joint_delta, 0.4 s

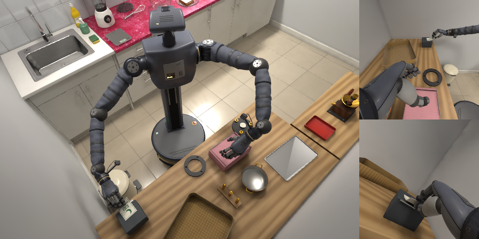R joints 43 54 -52 51 1 32 64, 703 -452 96, 69 27 -67, 62 25 74, 0, tips 15 41 123, 21 52 126, 4 54 124, -12 49 120, -27 50 109. L joints 104 33 -127 64 -12 57 141, 607 136 197, -43 -38 -82, -67 75 0, 70, tips 15 -4 124, 21 -89 126, 4 -89 125, -13 -90 122, -28 -91 109. Torso joints 752. Base. Camera 1057 -192 1220, -56 12 -82, 28 96 -5

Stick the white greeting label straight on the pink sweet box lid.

R522572481627495423555500t501507498i499493497m500498500r500501501l500500500 L505509498510492496492499t500500500i500500500m500500500l500500500 B500500500
